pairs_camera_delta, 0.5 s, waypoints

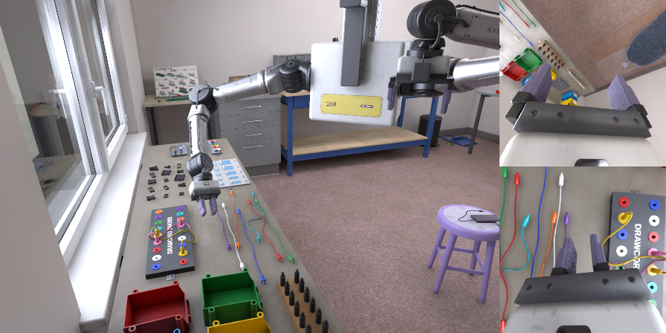R -138 150 1066, 24 88 -41, -90 4 -43, 26. L 373 -137 706, 4 93 37, 87 15 -47, 94. Base. Camera 634, -4 -93 -37

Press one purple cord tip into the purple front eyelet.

R: position x=+43 y=+18 z=+9 rotation rx=-8.9 ry=+11.1 rz=-6.5 | L: position x=+0 y=+0 z=+1 | base forward=+0 left=+0 turn_left=+0.0
